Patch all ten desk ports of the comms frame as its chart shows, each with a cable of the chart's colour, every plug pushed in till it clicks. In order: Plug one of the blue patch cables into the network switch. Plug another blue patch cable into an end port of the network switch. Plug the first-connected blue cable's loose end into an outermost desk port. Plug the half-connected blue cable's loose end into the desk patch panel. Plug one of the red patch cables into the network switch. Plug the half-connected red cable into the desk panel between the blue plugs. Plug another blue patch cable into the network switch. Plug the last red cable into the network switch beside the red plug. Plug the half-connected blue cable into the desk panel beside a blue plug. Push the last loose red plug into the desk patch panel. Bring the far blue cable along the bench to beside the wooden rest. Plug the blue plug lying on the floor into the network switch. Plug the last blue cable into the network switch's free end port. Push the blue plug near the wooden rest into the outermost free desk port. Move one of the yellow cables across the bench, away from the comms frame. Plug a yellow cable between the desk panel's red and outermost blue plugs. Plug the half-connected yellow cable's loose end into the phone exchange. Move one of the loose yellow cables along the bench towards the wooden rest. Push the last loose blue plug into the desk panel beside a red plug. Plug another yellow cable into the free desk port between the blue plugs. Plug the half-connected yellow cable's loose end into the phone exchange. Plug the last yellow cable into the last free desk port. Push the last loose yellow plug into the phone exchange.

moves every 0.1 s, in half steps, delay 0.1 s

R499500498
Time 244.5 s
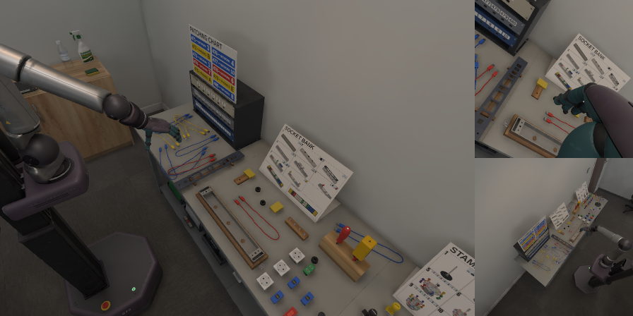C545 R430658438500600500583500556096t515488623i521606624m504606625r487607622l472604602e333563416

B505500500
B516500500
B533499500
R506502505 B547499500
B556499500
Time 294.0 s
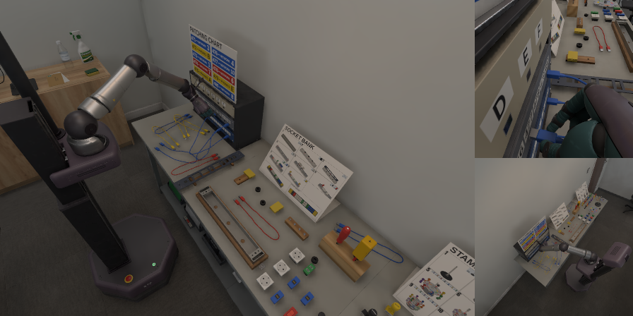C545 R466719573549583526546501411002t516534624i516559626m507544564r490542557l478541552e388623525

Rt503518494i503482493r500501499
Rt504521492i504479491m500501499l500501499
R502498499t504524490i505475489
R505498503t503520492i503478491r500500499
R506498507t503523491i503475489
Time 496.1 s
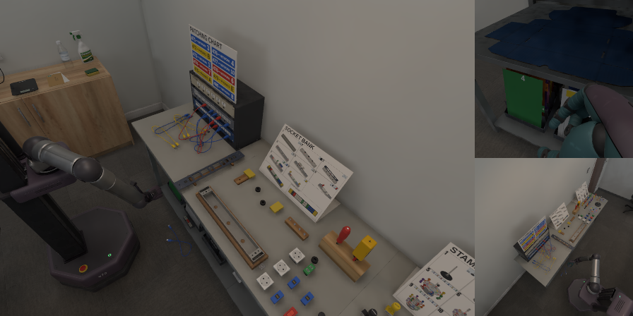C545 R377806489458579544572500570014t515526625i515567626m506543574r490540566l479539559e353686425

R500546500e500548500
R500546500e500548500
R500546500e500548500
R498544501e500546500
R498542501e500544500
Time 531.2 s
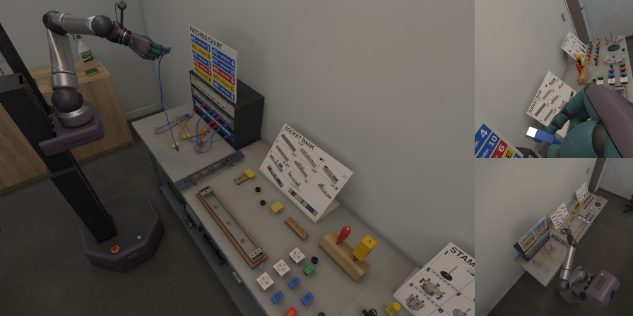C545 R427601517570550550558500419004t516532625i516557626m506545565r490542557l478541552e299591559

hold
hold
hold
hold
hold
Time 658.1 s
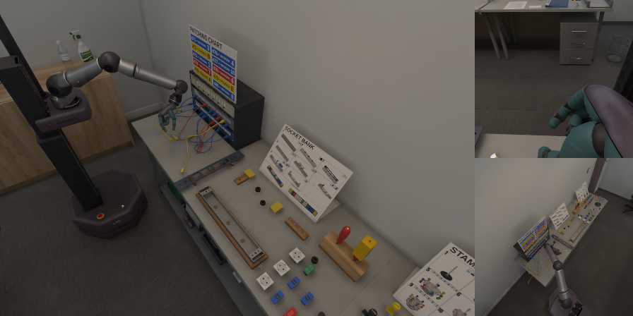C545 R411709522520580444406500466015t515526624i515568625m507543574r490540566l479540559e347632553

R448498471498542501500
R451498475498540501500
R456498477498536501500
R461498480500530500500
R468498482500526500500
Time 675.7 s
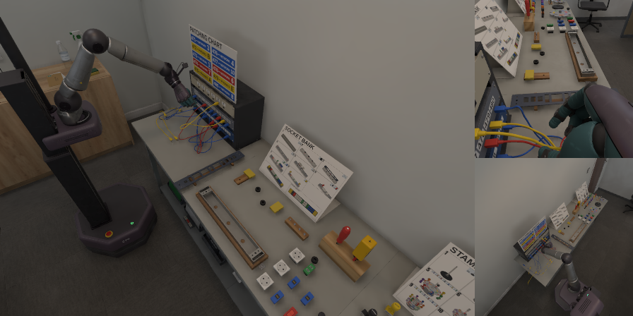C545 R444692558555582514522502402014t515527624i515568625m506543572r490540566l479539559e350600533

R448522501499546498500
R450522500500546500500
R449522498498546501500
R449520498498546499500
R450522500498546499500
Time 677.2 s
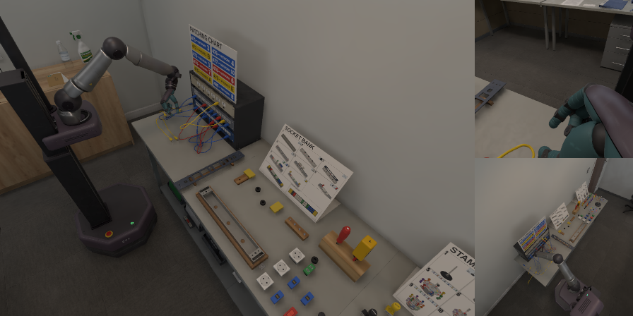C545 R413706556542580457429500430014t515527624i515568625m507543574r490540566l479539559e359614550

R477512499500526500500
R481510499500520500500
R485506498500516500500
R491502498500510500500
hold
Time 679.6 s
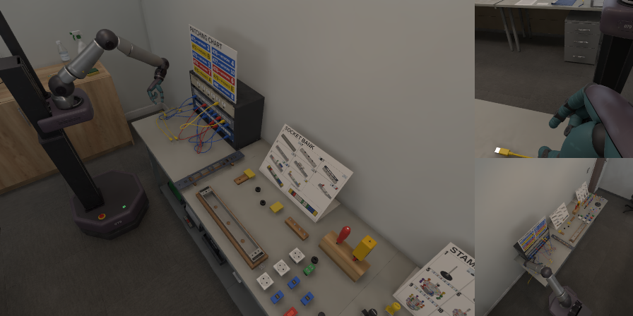C545 R381708592534579449417500444014t515527624i515568625m507543574r490540566l479539559e337617584

B498537500
B499524500
hold
hold
hold
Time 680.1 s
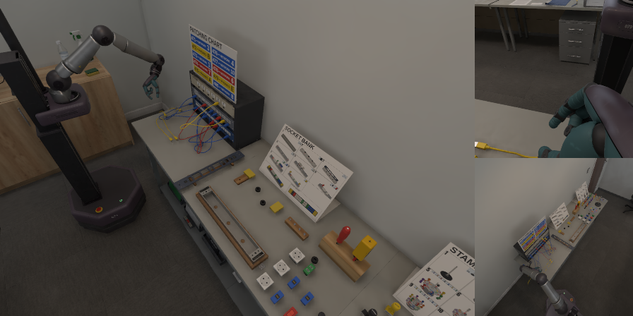C545 R373708603534579449417500445014t515527624i515568625m507543574r490540566l479539559e327617598

hold
hold
hold
hold
hold
R498520515
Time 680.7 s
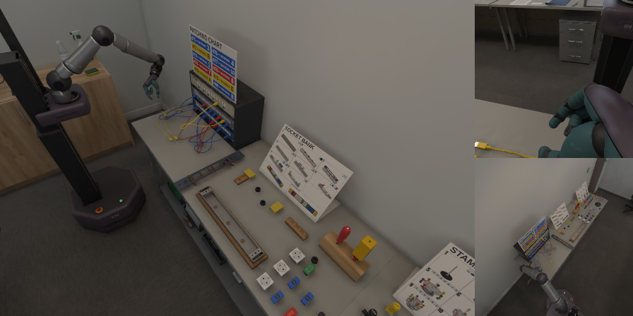C545 R374708602534579449417500445014t515527624i515568625m507543574r490540566l479539559e327617598

R497542534
R497570559
R496586572
R494596581
R494598581
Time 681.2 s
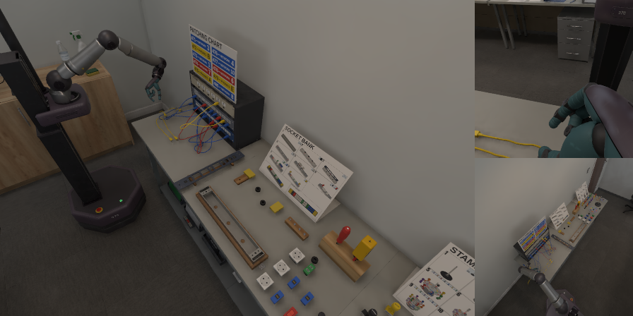C545 R373718611534579449417500445014t515527624i515568625m507543574r490540566l479539559e330626604

R496592572
R497584561
R498574549
R497566538
R497554526
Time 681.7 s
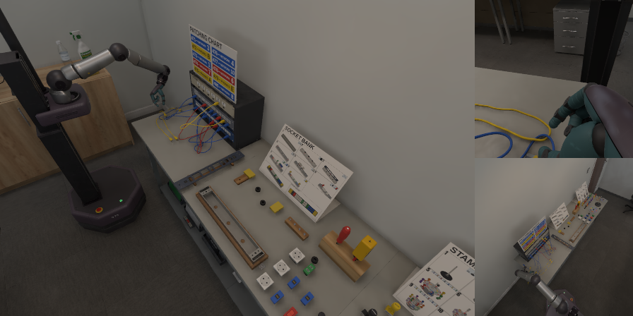C545 R373738626534579449417500445014t515527624i515568625m507543574r490540566l479539559e332647616

R499540517
R498524509
hold
hold
hold
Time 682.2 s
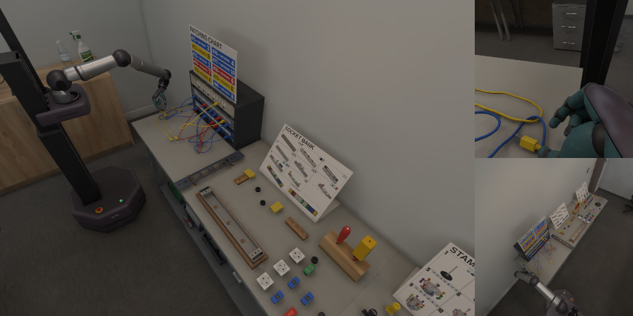C545 R372746630534579449417500445014t515527624i515568625m507543574r490540566l479539559e332656619

hold
hold
R501498496
hold
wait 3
R502504493503496495500t501502500i500497500
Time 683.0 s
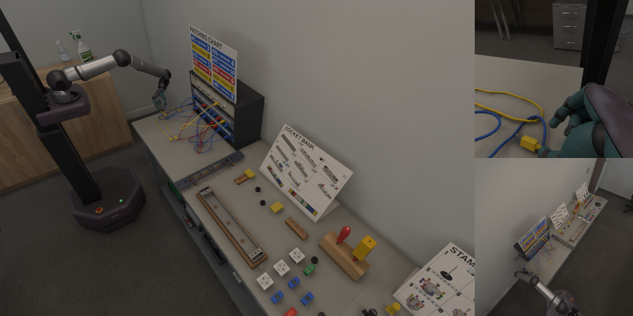C545 R373746630534579449417500445014t515527624i515568625m507543574r490540566l479539559e332655619

R504508491505492488500t501510498i501490498m500501499r500500499l500500499
R506514484508488483500t500504499i500496499m500501501r499500500l500499500
R507516481508488479500t501511497i501490497m500500498r500500498l500500498
R508520479511488480500t500495501i499504501m500500501r500500501l500500501
R510522478511488480500
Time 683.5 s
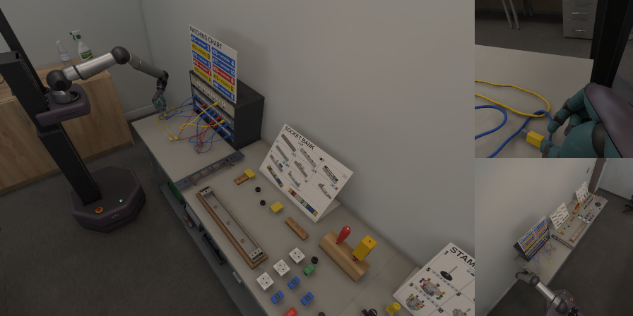C545 R374749628545577455421511439000t516536622i516558623m507544573r490540564l478539558e332651618

R510526476508490485500i499507502
R510528476505492490500
R506526479
R506520484
hold
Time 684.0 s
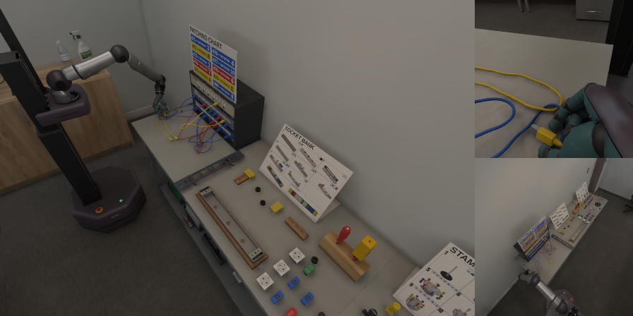C545 R377755624554575462426520436012t515528624i515565625m507544574r490540566l478539560e332648616

hold
R501502498
hold
hold
Rt500504500i500497500
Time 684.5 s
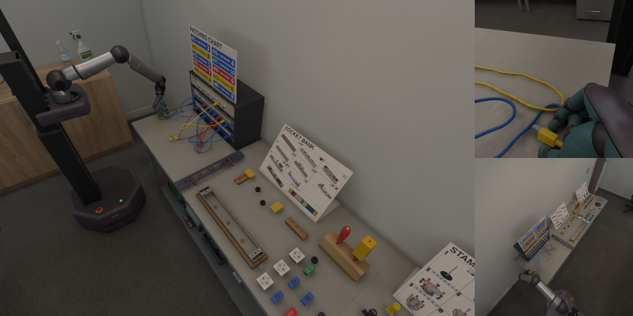C545 R377755623554575462426520436011t515528624i515564625m507544574r490540566l478539560e333649616

hold
Rt500504500i500496500
Rt500503500i500497500
R499500498t500503500i500497500
Rt499504500i500496500
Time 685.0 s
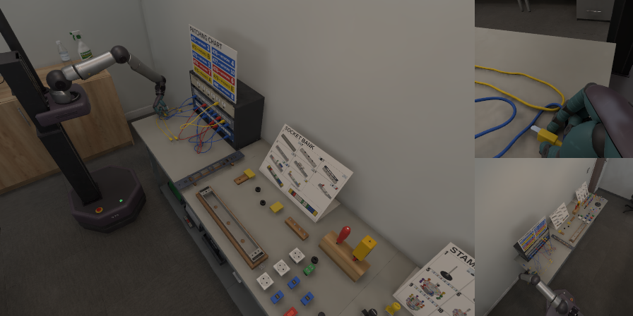C545 R377756623554575462426520436004t515532624i516560625m507544574r490540566l478539560e333649616

Rt500502499i500498499
Rt501508498i501494498m500500498r500500498l501500498
Rt502512496i502490496m500500497r500500497
Rt501507498i501495498m500500497r500500497l501501497
Rt501504499i501496499m500500497r500500497
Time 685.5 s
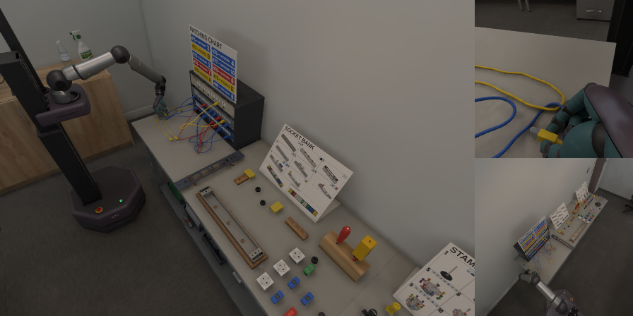C545 R377756623554575462426520436001t515535624i516557625m507544572r490540564l479539558e333649616

Ri500496499m500500497r500500497l500500498
Rm500500497r500500497l500500498
Rt501506499i500495499m500500497r500500497l500500498
hold
Ri501495498m500500497r500501498l500501498
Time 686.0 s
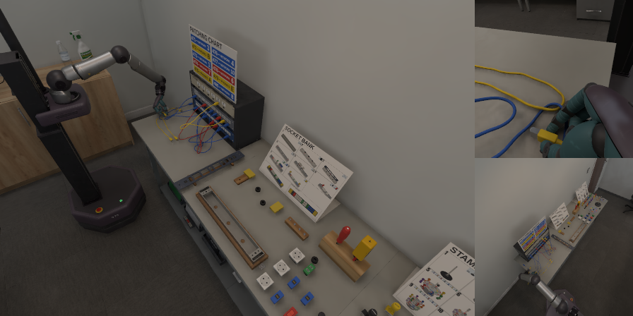C545 R377756623554575462426520436002t515534624i516558625m507544567r490540560l479540554e333649616

R499496498
R499482498e493486504
R499462498
R501436502498496499500
R501416504496494499500
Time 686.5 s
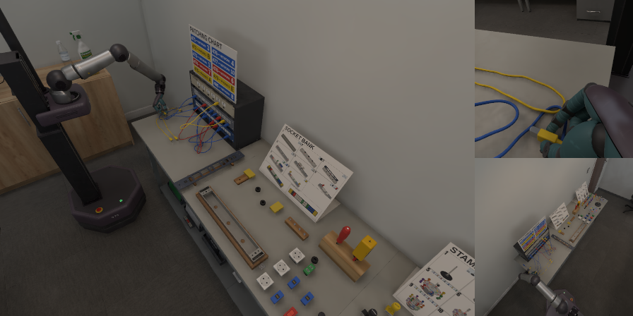C545 R377752623554575462426520435002t515534624i516558625m507544565r490541558l478541553e332646616

R505400509492490500500
R507390508490490501500
R508388512488488501500
R508386512488488501500t502508498i501494499r499501499
R508386512485488500500
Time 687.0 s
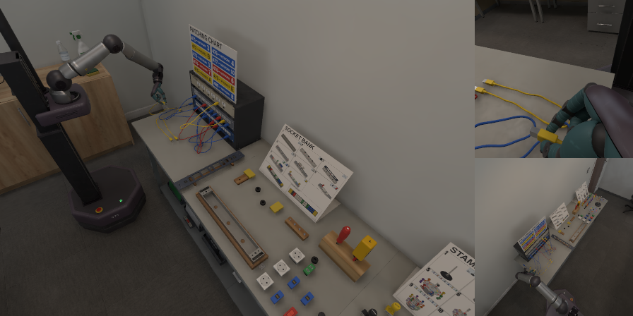C545 R379730626557573461432516429002t515534624i516558625m507544565r490541558l478541553e328633615

R510386512485486500500t502509497i501492498m500501499r500501499l500501499
R512386511487486498500t502506498i501493498
R512388511487486498500t502508497i501491497r500501499
R514388511489488497500t502506498i501494498
R518388511489488497500i501493498
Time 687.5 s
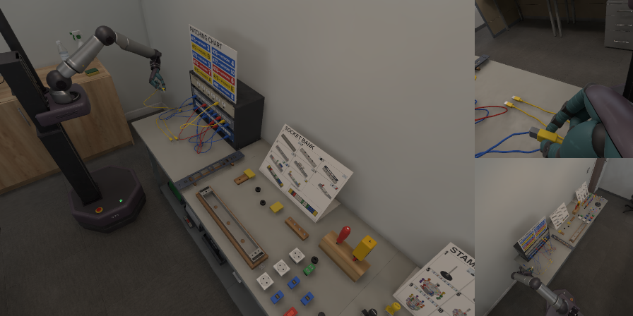C545 R381706629561569461439509421002t515535624i516558625m507545564r490543557l478542552e322622614

R522388510489490497500i500494498r500500501
R522388510491490496500
R526390509490490495500m500499501l501499501
R528390509492488494500
R529390508492488494500
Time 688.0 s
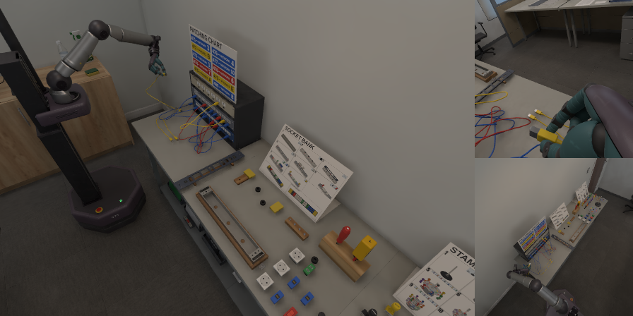C545 R386682632566564461446504416002t516534624i516558625m507544564r490543558l478541552e316615613

R531390507494490493500
R531392507494490493500
R531392507494490493500t501507498e484490509
R529390508494490493500
R529388508493490492500t501506498m500501499l500500499
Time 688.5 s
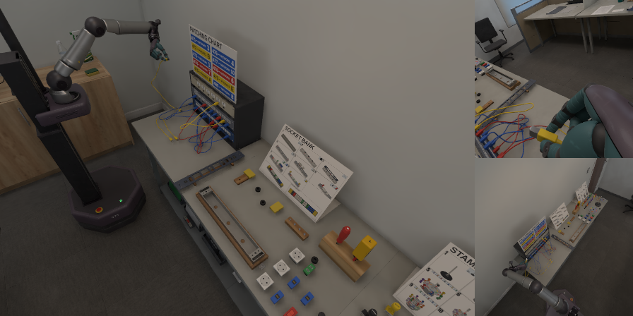C545 R393658634571560464453502412001t516535624i516558625m507544565r490543558l479541553e313611613

R526390505493488492500i501494498
R524390503494488493500t501508498i501493498r500500499
R519388501496488493500t502510497i502492497l500501500
R516388499496488493500t502507498i501495498
R512390499496488493500t502508498i501493498
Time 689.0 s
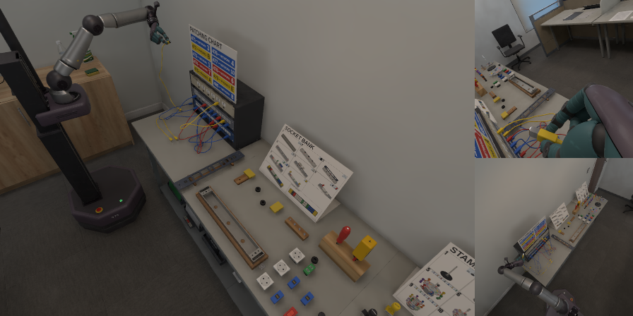C545 R399632636578554468462500408002t515535624i517558625m507545564r490543557l478542552e309609614

R510392497496488495500t501506499i500494499
R507402496498488494500
R505412494498488494500i501494498
R502426493499490496500t501506498i501493497l501499500
R500436494499492496500i501494498m500500501
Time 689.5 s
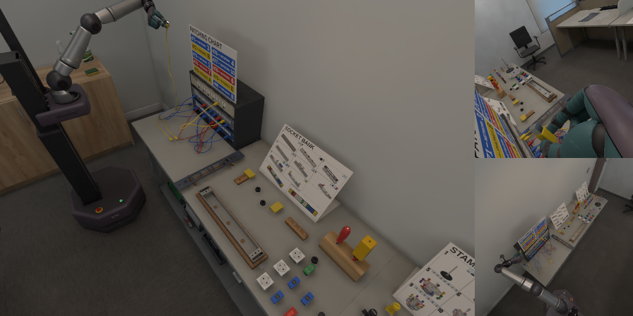C545 R401613636582551474469500405002t516535624i516558625m507545564r490543557l478542552e308608614

R501450496499494496500
R501464496r500500501
R501478496499498498500
hold
hold
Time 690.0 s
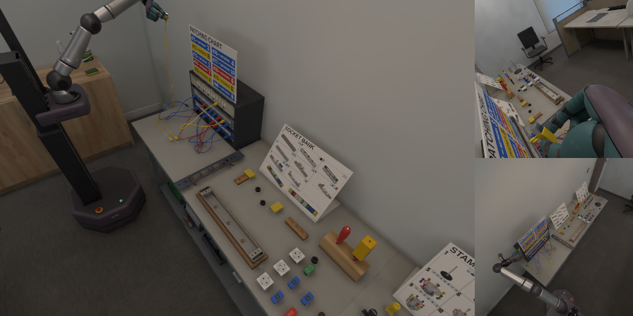C545 R402604636583550476472500404002t516535624i516558625m507545565r490542558l479541552e307608615

hold
hold
hold
hold
R498500494
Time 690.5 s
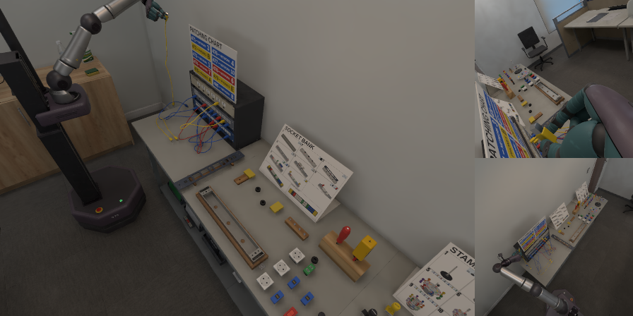C545 R402604636583550476472500404002t516535624i516558625m507545565r490542558l479541552e308608615

hold
hold
hold
hold
hold
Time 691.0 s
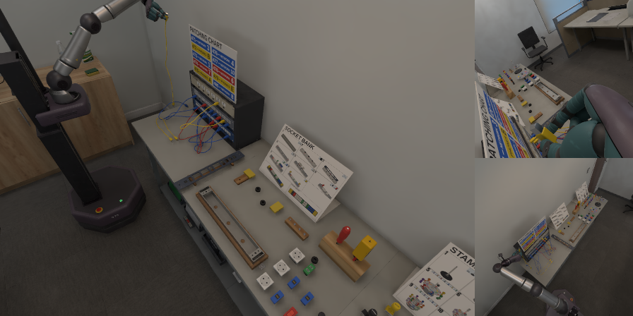C545 R402604636583550476472500404002t516535624i516558625m507545565r490542558l479541552e307608614

hold
hold
R494504502500498500500
R488510508
R480520516500496500500
R471524523502496499500t500505499i501493498l500500501
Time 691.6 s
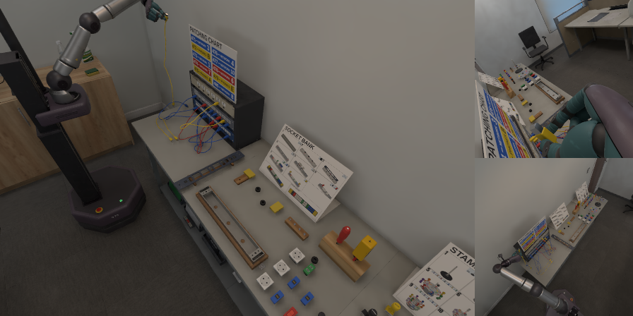C545 R401605637584550477473500404002t516535624i516558625m507545565r490542558l479541552e307607614

R465528531500494500500
R460526535500492500500
R458520535501492502500
R458512535501492502500
R460506533502492501500
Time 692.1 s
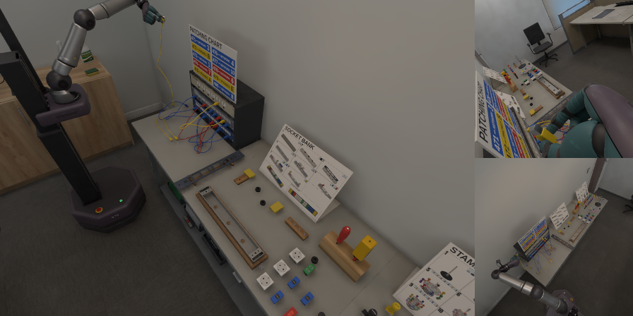C545 R393610645585550481478500402002t516534624i516557625m507545565r490543558l478541553e302603613

R464504527500492500500
R467502522500492500500
R472500519500494500500e481492506
R479498514e483498507
R484500511500496500500
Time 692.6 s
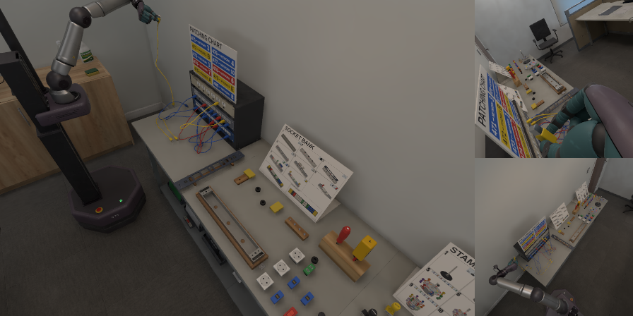C545 R386611651585550486484500401002t516534624i516557625m507545565r490543558l478541553e298601613

R491498505
hold
R497498497
hold
hold
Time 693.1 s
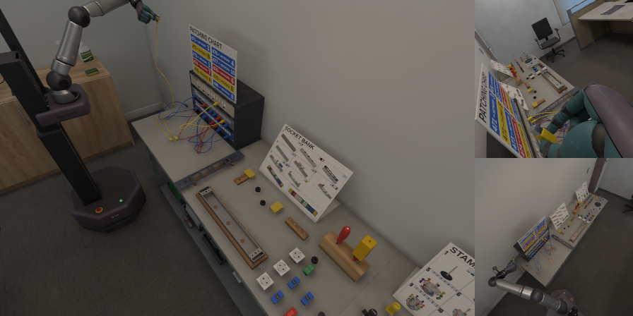C545 R384611653586550487485500401002t516534624i516557625m507545565r490543558l478541553e296600614

hold
hold
hold
hold
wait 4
R495508497
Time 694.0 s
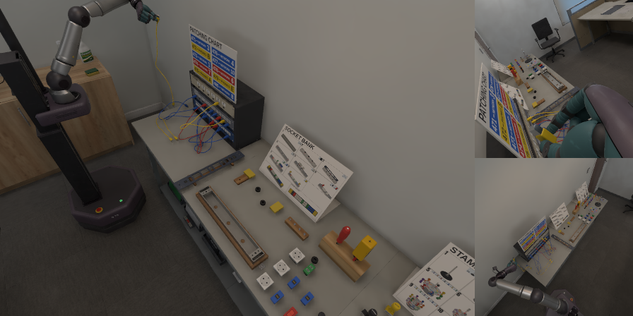C545 R384611653586550487485500401002t516534624i516557625m507545565r490543558l478541553e296600614

R491518498502498499500
R485530500502496499500
R484534501500494500500
R484536501500494500500
R485532500
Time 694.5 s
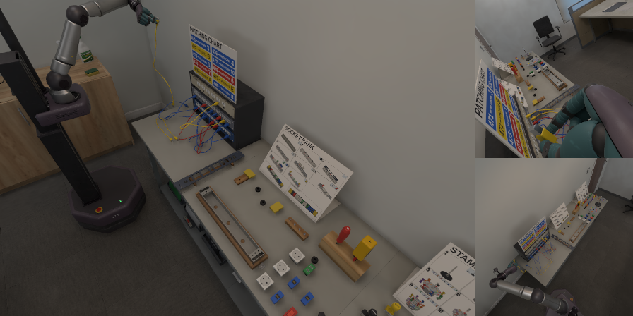C545 R383616653586550489487500401002t516534624i516557625m507545565r490543558l478541553e295598612

R487528500501496502500
R491522498501496502500
hold
R497504497
hold
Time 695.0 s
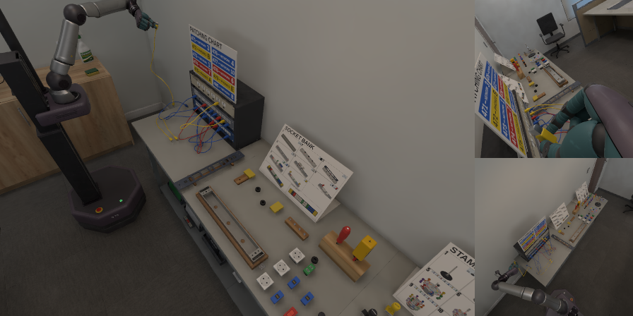C545 R380622654586550491490500400002t516534624i516557625m507545565r490543558l478541553e293597610

hold
hold
hold
hold
R494492500500498500500
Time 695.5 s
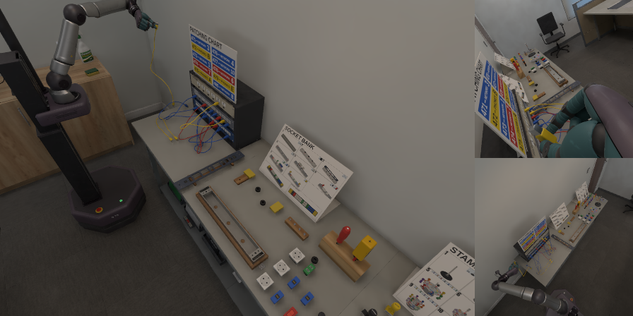C545 R380622654586550491490500400002t516534624i516557625m507545565r490543558l478541553e293597610

R487482504500496500500
R478472509500492500500
R472464510500490500500
R468458513500488500500
R467456514500486500500
